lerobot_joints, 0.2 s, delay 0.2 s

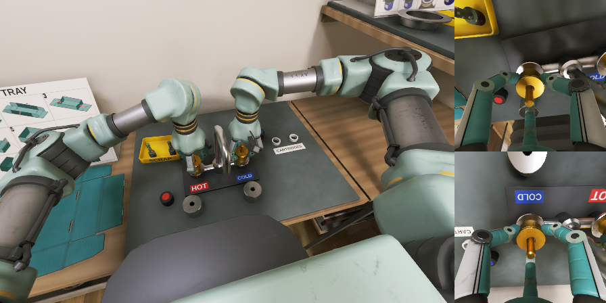R joints 96 38 -102 112 -117 94 166, 455 -162 977, -1 3 -100, 51 86 2, 37, tips 0 -26 145, 24 14 147, -22 14 146. L joints 75 12 -74 100 126 -133 -118, 455 -1 979, 0 1 -100, 33 -95 -1, 38, tips 0 27 145, 24 -14 146, -24 -14 145. Torso joints 416. Base. Head -14 51. Camera 102 -21 1446, 61 -16 -78, -25 -97 0
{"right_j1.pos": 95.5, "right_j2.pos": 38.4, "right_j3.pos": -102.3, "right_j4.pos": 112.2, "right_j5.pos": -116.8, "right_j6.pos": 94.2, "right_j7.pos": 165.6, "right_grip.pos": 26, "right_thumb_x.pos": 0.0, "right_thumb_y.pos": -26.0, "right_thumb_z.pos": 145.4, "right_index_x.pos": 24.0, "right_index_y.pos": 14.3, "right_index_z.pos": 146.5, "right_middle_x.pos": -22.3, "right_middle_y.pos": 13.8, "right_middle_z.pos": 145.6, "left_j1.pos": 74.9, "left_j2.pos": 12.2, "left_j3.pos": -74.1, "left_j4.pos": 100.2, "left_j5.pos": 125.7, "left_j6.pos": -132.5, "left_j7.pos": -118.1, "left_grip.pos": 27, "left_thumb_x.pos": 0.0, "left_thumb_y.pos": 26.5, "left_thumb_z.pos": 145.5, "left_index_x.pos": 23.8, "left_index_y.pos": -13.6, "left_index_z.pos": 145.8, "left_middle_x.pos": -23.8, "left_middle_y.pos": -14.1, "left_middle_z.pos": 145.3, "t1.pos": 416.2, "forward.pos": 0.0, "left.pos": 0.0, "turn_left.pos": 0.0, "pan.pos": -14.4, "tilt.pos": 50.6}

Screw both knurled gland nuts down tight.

{"right_j1.pos": 95.4, "right_j2.pos": 38.5, "right_j3.pos": -102.2, "right_j4.pos": 111.9, "right_j5.pos": -116.4, "right_j6.pos": 94.1, "right_j7.pos": 165.2, "right_grip.pos": 31, "right_thumb_x.pos": 0.0, "right_thumb_y.pos": -30.7, "right_thumb_z.pos": 145.2, "right_index_x.pos": 27.6, "right_index_y.pos": 16.7, "right_index_z.pos": 146.8, "right_middle_x.pos": -25.8, "right_middle_y.pos": 15.7, "right_middle_z.pos": 145.8, "left_j1.pos": 75.1, "left_j2.pos": 12.2, "left_j3.pos": -74.2, "left_j4.pos": 100.1, "left_j5.pos": 125.9, "left_j6.pos": -132.6, "left_j7.pos": -118.1, "left_grip.pos": 32, "left_thumb_x.pos": 0.0, "left_thumb_y.pos": 30.8, "left_thumb_z.pos": 145.3, "left_index_x.pos": 27.2, "left_index_y.pos": -15.9, "left_index_z.pos": 146.1, "left_middle_x.pos": -27.5, "left_middle_y.pos": -16.1, "left_middle_z.pos": 145.6, "t1.pos": 416.2, "forward.pos": -0.1, "left.pos": 0.0, "turn_left.pos": 0.0, "pan.pos": -14.3, "tilt.pos": 50.6}
